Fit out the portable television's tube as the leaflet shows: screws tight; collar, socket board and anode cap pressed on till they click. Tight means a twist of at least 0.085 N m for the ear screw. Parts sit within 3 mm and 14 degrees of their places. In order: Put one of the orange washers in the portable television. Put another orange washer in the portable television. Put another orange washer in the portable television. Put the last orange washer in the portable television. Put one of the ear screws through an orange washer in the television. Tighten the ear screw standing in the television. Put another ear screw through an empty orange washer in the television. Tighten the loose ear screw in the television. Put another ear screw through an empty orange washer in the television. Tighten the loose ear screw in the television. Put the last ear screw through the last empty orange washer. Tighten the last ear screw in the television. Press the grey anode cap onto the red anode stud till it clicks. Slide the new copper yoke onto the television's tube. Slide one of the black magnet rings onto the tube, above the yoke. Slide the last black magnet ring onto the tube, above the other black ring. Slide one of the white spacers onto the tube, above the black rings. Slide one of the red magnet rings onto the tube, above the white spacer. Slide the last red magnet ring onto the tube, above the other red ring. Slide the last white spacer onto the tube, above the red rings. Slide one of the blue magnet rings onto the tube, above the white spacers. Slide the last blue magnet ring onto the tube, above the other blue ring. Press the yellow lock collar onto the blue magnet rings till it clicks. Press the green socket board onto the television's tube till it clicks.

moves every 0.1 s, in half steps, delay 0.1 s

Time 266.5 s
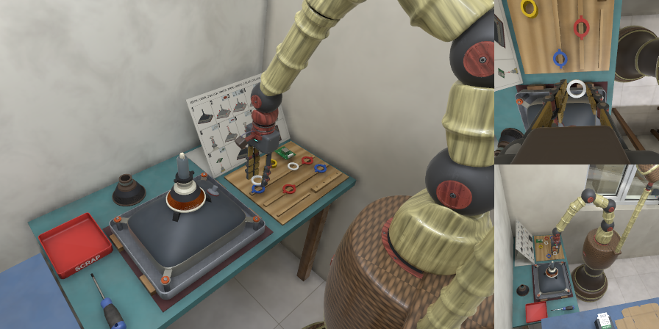C539 R514669449500600501567500426041e557512405

R433412464
R433412464
R434412465
R436412466
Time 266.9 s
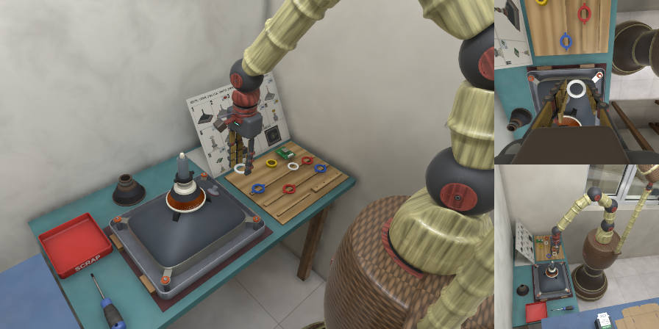C539 R500652442500600501567500426041e558506396

R436414466
R435414464
R433416464
R431418463
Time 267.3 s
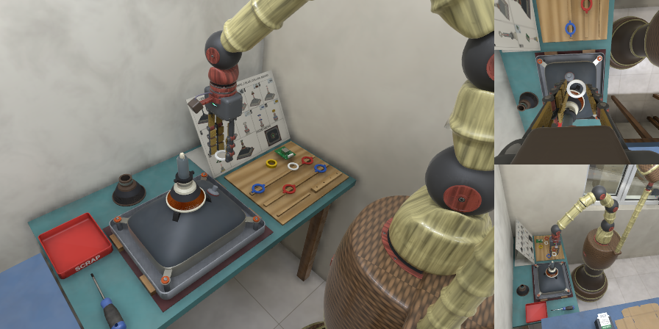C539 R486635435500600501567500426041e558502390

R426430460
R421442459
R429476462
R445504470
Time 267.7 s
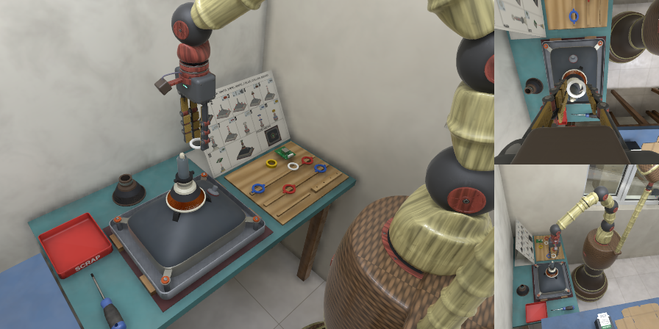C539 R468622426501600501567500426041e553502386

R472522484
R491520496
R504512501
R506502502499500502500
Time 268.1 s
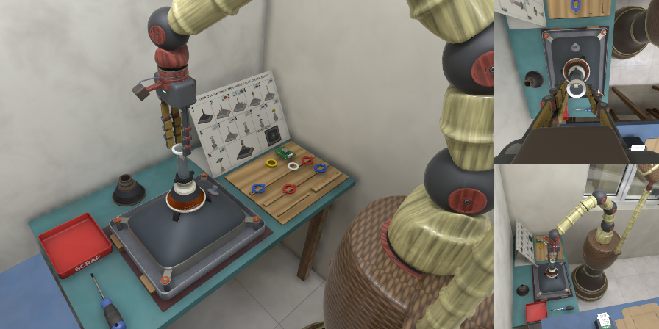C539 R464626424501600500567500426041e549504387

hold
hold
R502512501
R502526501
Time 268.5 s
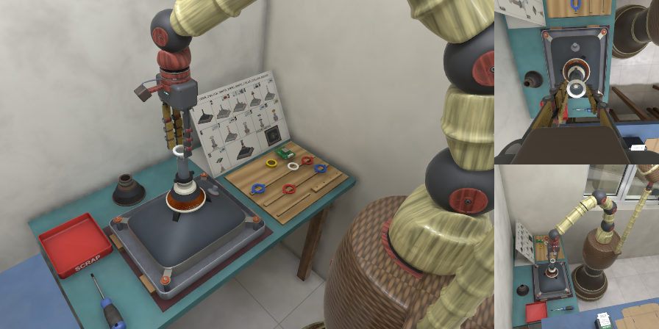C539 R464626424500600500567500426041e549505387

R504538501
R504542501
R504552501
R503560499
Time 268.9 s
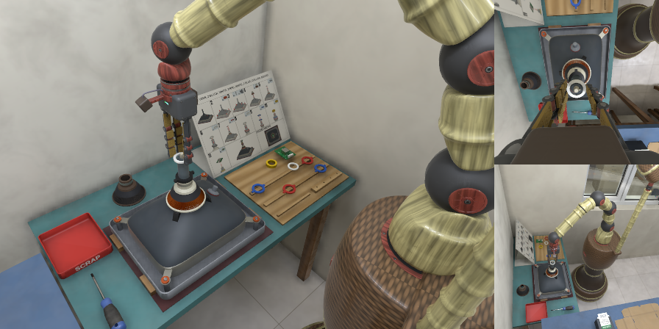C539 R465635424501600500567500426041e545508389

R501556498
R501540498
R501524498
R501514498502500501510
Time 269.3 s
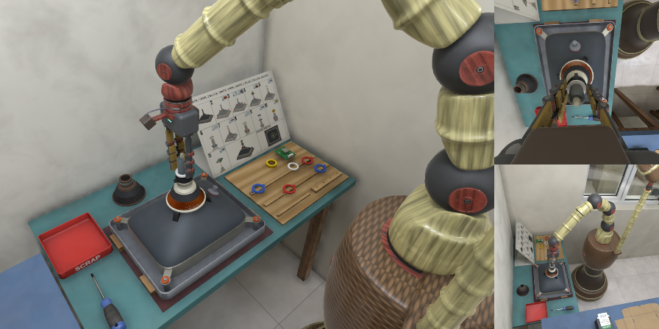C539 R465645424500600500567500426041e541512390

R501506498499500502509
hold
R501500498500500500500
hold
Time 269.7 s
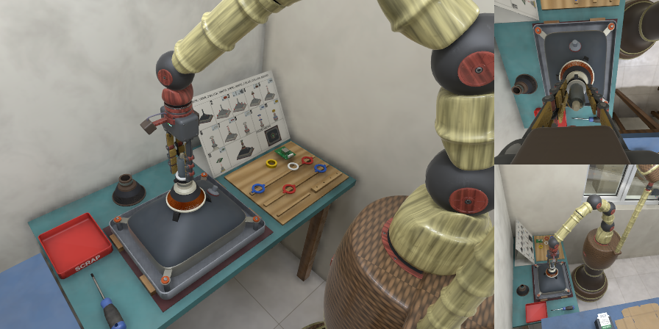C539 R464647424500600500567500426045e541513390

hold
hold
hold
hold
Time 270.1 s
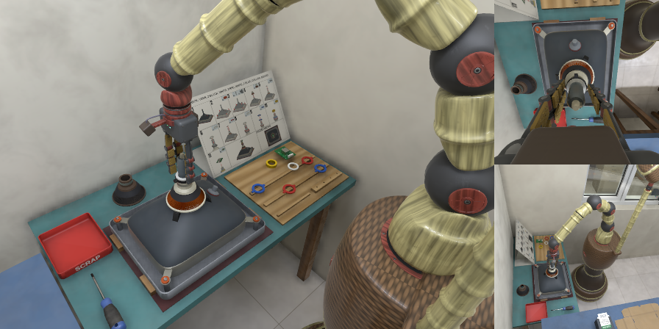C539 R464647424500600500567500426050e541512390

hold
R506496502
hold
hold
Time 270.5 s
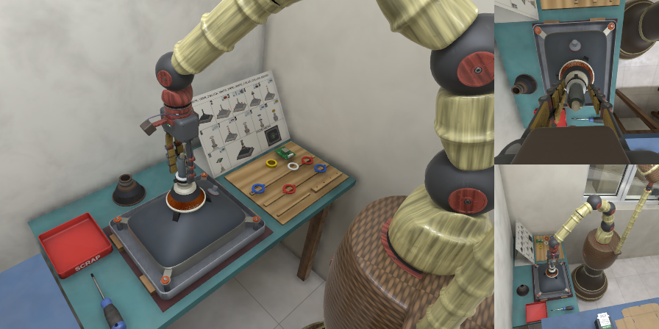C539 R465647424500600500567500426050e541512390

hold
R515490513
R531482528
R559484552
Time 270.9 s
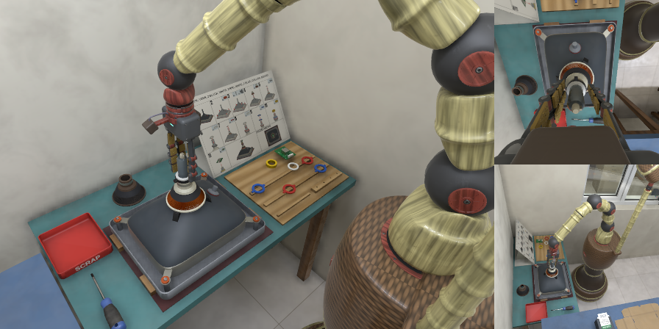C539 R467646427500600500567500426050e543511391

R580496568
R592514571
R593526565500500500504
R593540555
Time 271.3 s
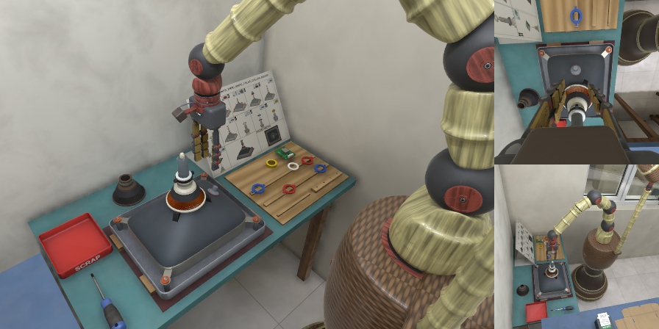C539 R487649442499600499567500426050e551509397

R593548548
R595554545
R595554545
R595554545
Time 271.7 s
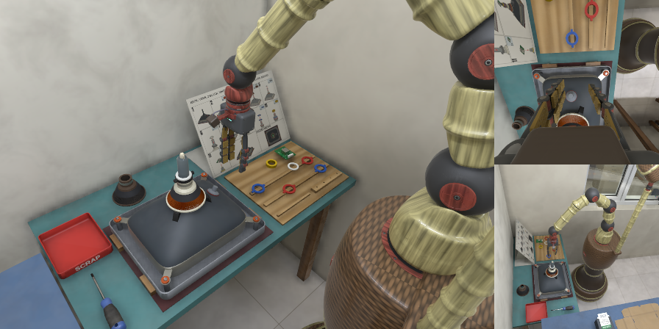C539 R503659450499600499567500426054e556511404

R595554545501498498500
R594554547
R595554545
R594554544
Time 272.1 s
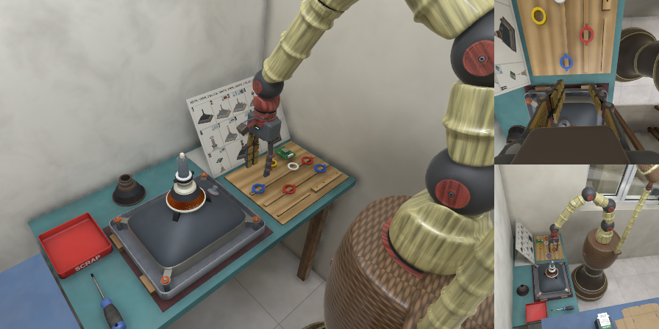C539 R522671459499600499568500427054e561515413

R594554544
R592554545
R589554543
R572556536504500498500
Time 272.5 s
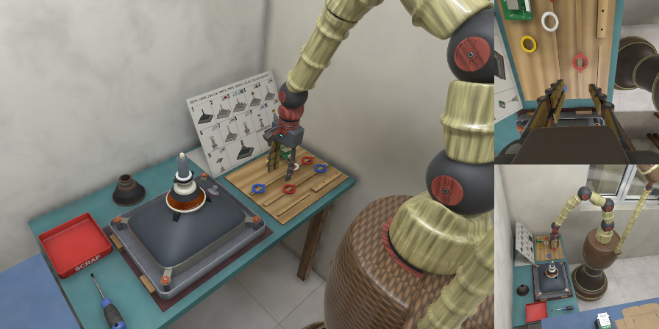C539 R541682468499600499568500427054e567521424

R551556525
R527548511
R509532504
R501514498
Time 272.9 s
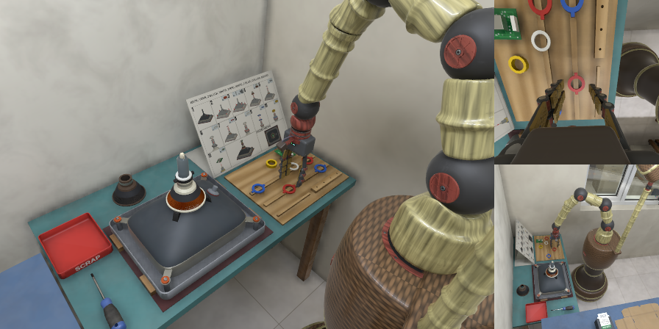C539 R548693472500600500568500427054e568528431

hold
R499496497
hold
hold
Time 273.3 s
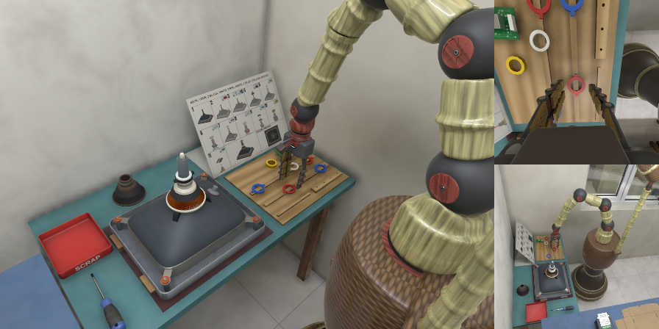C539 R548693472500600500568500427054e568529431

hold
R499498497
R498498496
R498498496
hold
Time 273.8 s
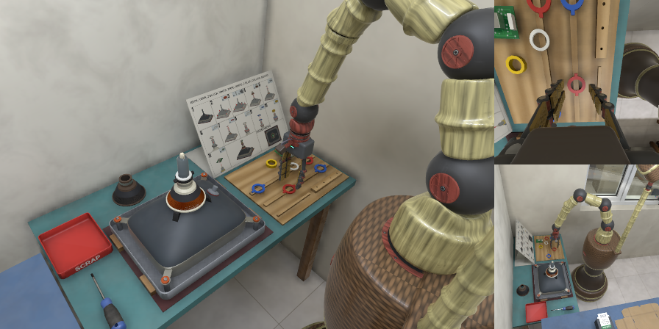C539 R547693471500600500568500427054e568529431

hold
R499514497
R499532497
R499538497
R498526499
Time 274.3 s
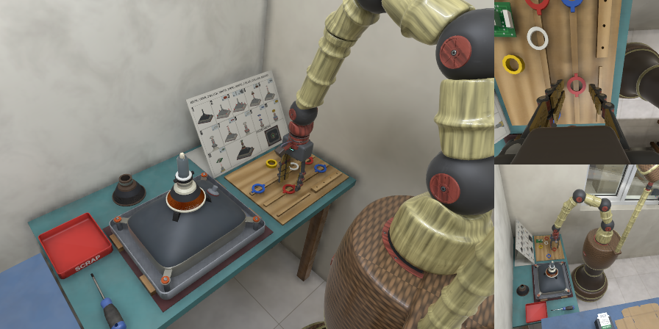C539 R547698471500600500568500427054e566533434

R499512497
hold
hold
R501496498500500500481
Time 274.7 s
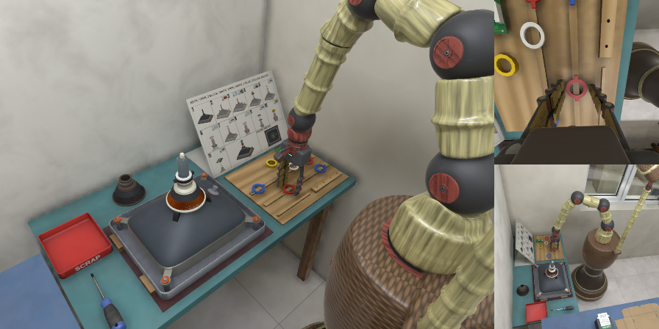C539 R547701471500600500568500427054e566535435

hold
hold
hold
hold
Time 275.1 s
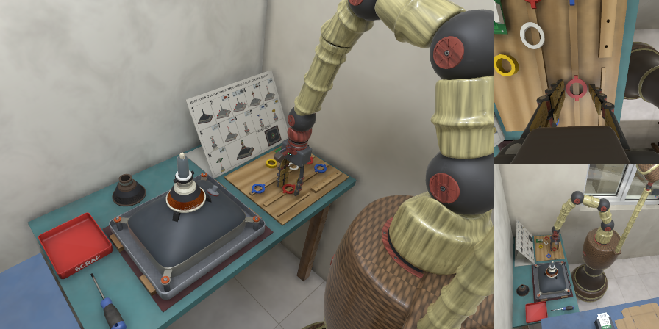C539 R547701471500600500568500427053e566535435

hold
hold
hold
hold
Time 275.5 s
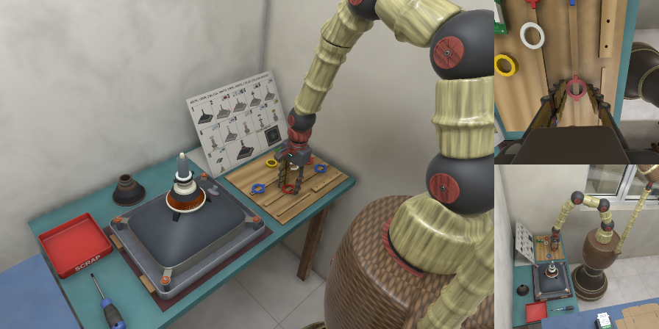C539 R547701471500600500568500427044e566535435

hold
hold
hold
R499476497
R494454494
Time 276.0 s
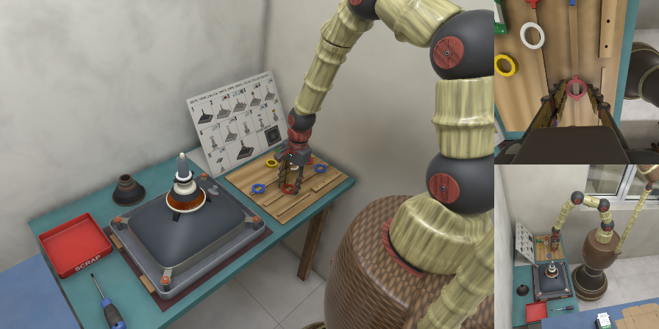C539 R547700471500600500568500427044e566534434

R476430486
R455420470
R438416460
R429420455
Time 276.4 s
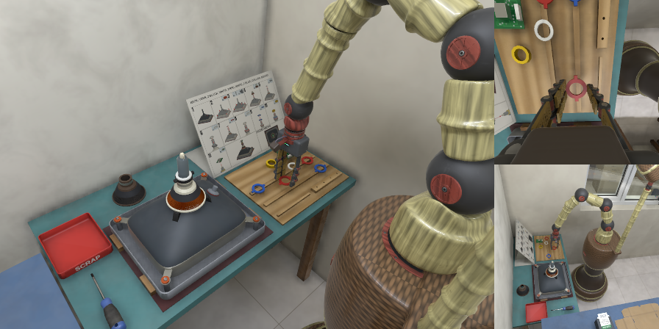C539 R537683465500600501568500427044e565523424

R425422454
R425424454
R426424455
R426424455
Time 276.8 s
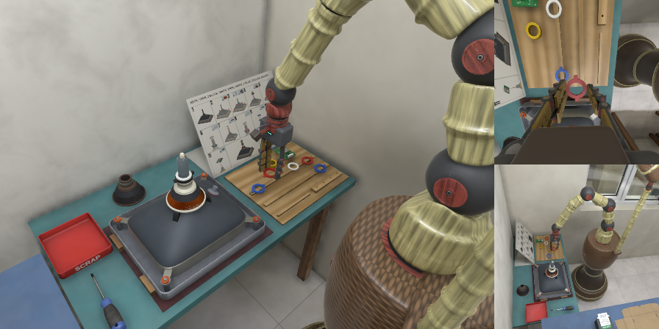C539 R522668457501600501568500427044e562514411

R425422454
R425422454
R426422455
R426424455
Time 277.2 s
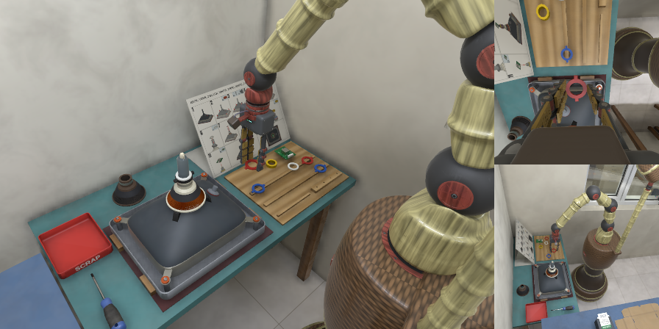C539 R506652448501600501568500427044e561507401

R426424455
R426422455
R427422458
R427424458
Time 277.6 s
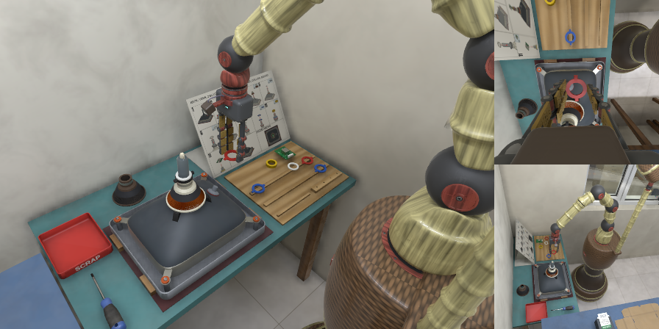C539 R493639440501600501568500427044e560503393

R426426455496500502500
R425428454
R420436454
R419448452
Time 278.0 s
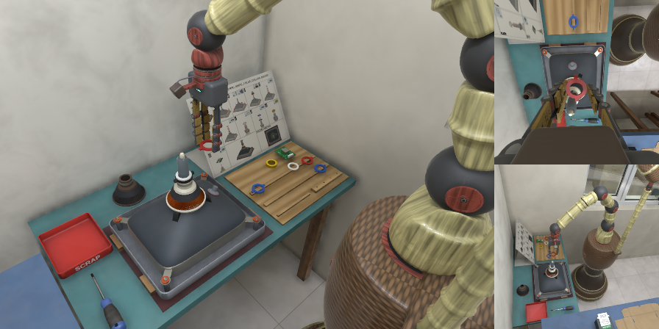C539 R477625431500600500568500427044e557501388

R428476456
R446502466
R472520481
R492522494
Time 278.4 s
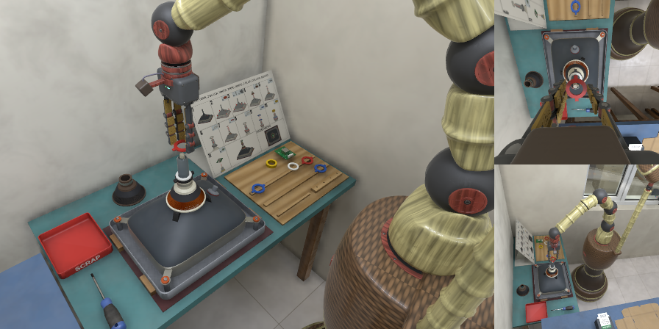C539 R464625424501600500568499427044e549504387

R504514501
hold
hold
hold
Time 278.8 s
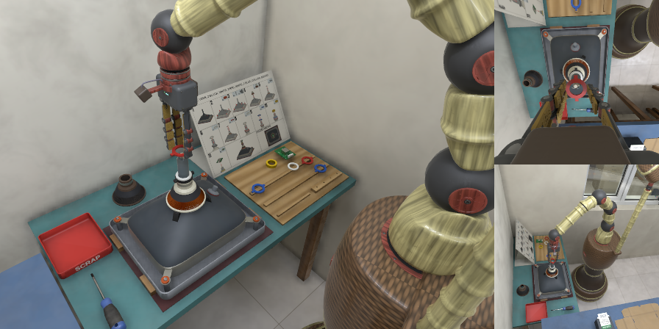C539 R465626424500600500568500427044e549505387

hold
R502496501
R503496502
R505496503
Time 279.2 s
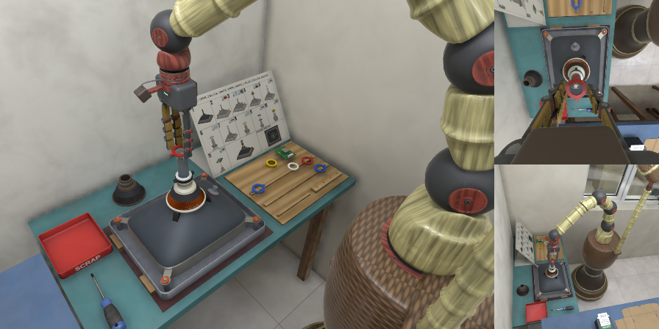C539 R464626424500600500568500427044e549505387

hold
hold
hold
R503510499
R503524499
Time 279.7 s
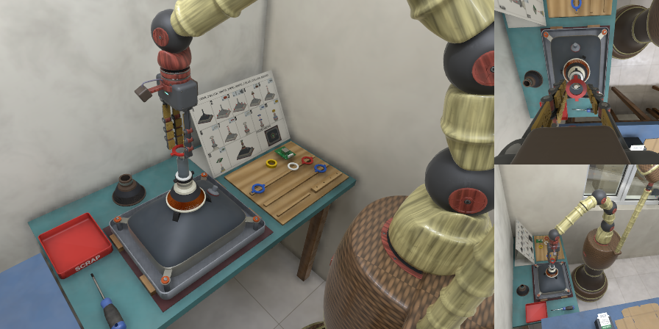C539 R464627424500600500568500427044e549505387

R503536499
R503540499
R503550499
R503556499
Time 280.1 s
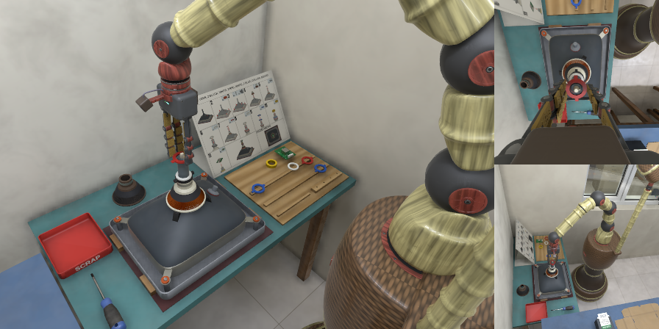C539 R464634424500600500568500427044e545508389

R503550499
R503536499
R503522499
R503514499502500501510
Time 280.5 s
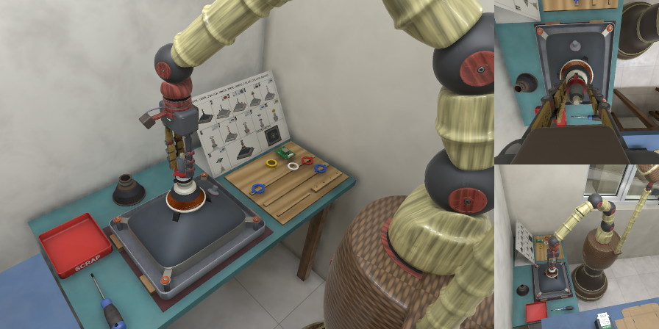C539 R465644424500600500568500427044e542511390

R503506499500500500509
hold
hold
hold
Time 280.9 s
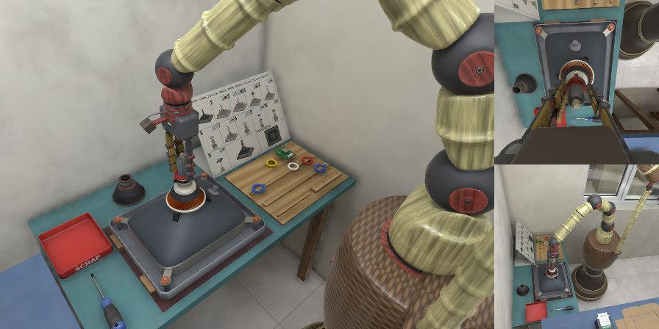C539 R465646424500600500568500427045e541512390

R503498499
hold
hold
hold
hold
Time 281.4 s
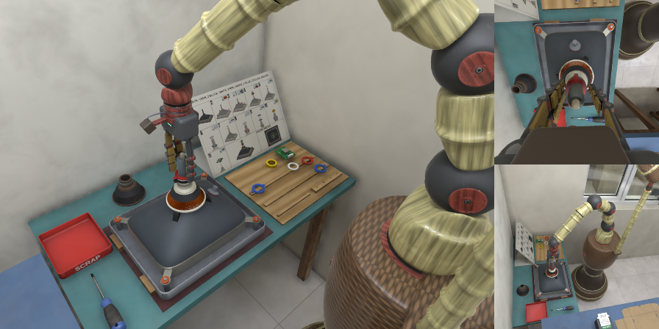C539 R464646424500600500568500427053e541512390

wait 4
R518490512
R536484529
R561484553
R578494570
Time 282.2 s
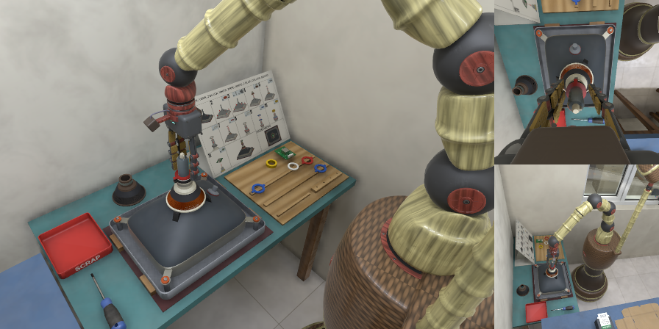C539 R469645428500600500568500427053e546510392

R589508579
R589518579
R587528575
R586534573503500499500
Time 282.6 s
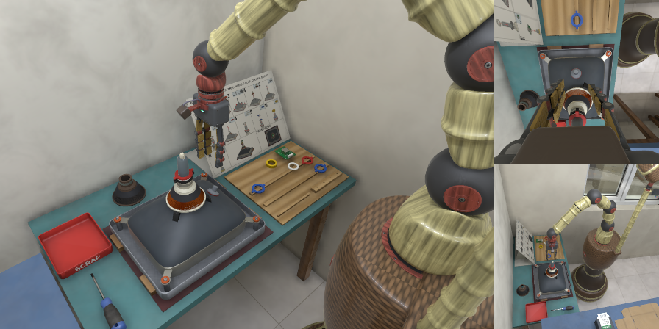C539 R486647443500600499568499427053e553509399

R586536573
R588536574
R588538574
R589540572501498498500
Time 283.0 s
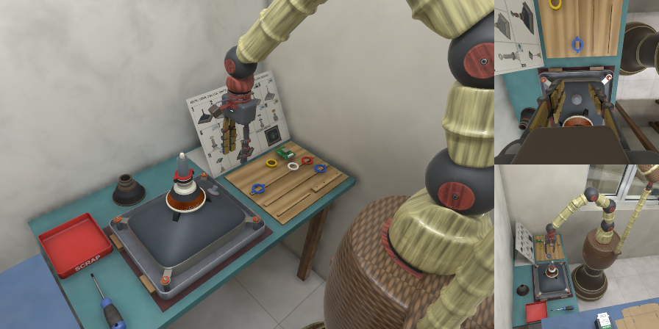C539 R504655458500600499568500427053e558511408

R586538573
R586538573
R586538573
R586538573
